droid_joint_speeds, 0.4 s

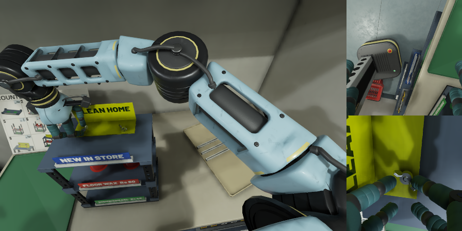R joints 109 -5 -108 56 -74 84 82, 552 42 1209, 16 -8 -98, -90 40 -18, 16, tips 19 -16 131, 19 16 131, -19 16 131, -19 -16 131. L joints 117 103 -117 124 -91 91 13, 332 402 1121, -1 -9 -100, 99 -17 0, 112, tips 19 66 131, 19 -66 131, -19 -66 131, -19 66 131. Torso joints 872. Base. Head -32 44. Camera 123 -41 1576, 61 -38 -70, -53 -85 0

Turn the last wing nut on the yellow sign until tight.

[-0.11, 0.09, 0.28, -0.09, 0.07, 0.22, -2.16, 0.87, 0.000, 0.000, 0.000, 0.000, 0.000, 0.000, 0.000, 0.000, 0.000, 0.000, 0.000, 0.000, 0.00, 0.00, 0.00, 0.01, 0.00, 0.00, 0.00, 0.00, 0.000, 0.000, 0.000, 0.000, 0.000, 0.000, 0.000, 0.000, 0.000, 0.000, 0.000, 0.000, 0.000, 0.000, 0.000, 0.000, 0.00, 0.00]
